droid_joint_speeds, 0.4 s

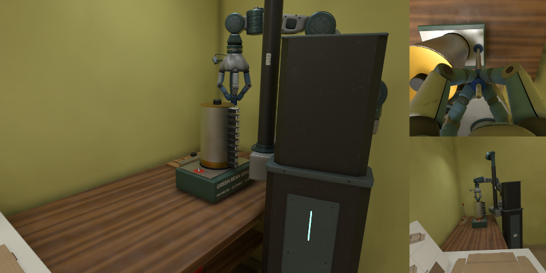R joints 38 -135 30 63 -8 87 168, 126 342 337, -1 0 -100, 45 -89 0, 18, tips 0 -16 157, 18 0 156, 0 20 156, -18 0 157. Torso joints 577. Base. Camera -922 -41 478, 87 42 -26, 43 -90 0

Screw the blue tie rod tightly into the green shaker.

[-0.24, 0.13, -0.14, 0.22, 0.18, -0.08, 0.25, 0.98, 0.000, 0.000, 0.000, 0.000, 0.000, 0.000, 0.000, 0.000, 0.000, 0.000, 0.000, 0.000, 0.004, 0.000, 0.000, 0.000]
